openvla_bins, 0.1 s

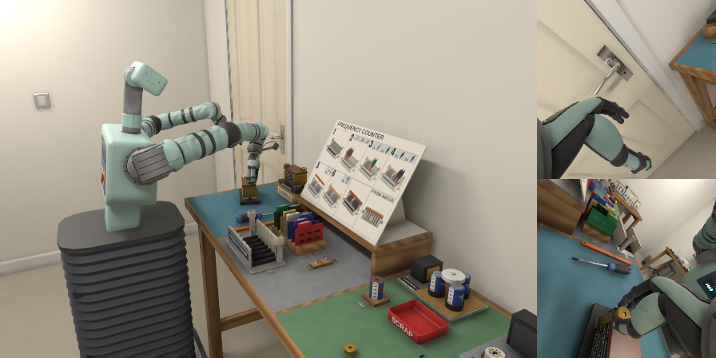R -58 8 1682, 2 94 33, -33 32 -89, 16, tips 12 24 104, 19 51 106, 3 54 105. L -175 -173 2042, 3 94 33, -91 16 -38, 66, tips 13 0 104, 18 -78 105, 3 -79 106. Base. Camera 658, -2 -94 -33

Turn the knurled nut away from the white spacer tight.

128 128 128 128 144 134 4 128 128 128 128 128 128 128 128 128 128 128 128 128 128 128 208 128 128 128 128 128 128 128 128 128 128 128 128
